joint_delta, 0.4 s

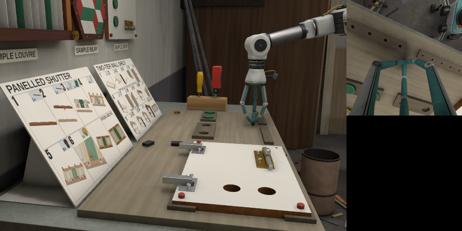R joints 79 118 -93 103 -88 75 109, 221 -620 43, 0 0 -100, 56 83 0, 0, tips 0 -6 199, 4 3 200, -5 3 200. Torso joints 371. Base. Camera 890 503 360, -28 -93 -23, -96 29 1

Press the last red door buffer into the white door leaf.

R498504515504505512500500t500504499i494497498m506497498 B500500500
